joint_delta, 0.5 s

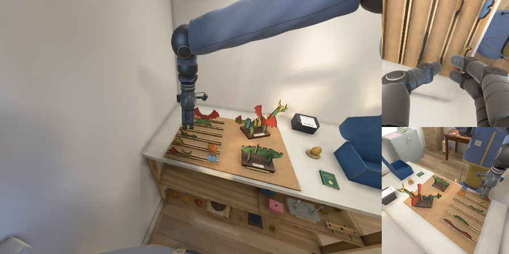R joints 123 3 -106 104 -68 30 -4, 617 183 182, -3 -1 -100, -96 -27 3, 14, tips 0 -19 176, 15 18 178, -15 18 178. Torso joints 575. Base. Camera 138 23 581, 73 23 -64, 29 -96 0

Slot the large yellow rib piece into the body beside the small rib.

R450441500458508451667501t500500500i500500500m500500500 T499 B500500500
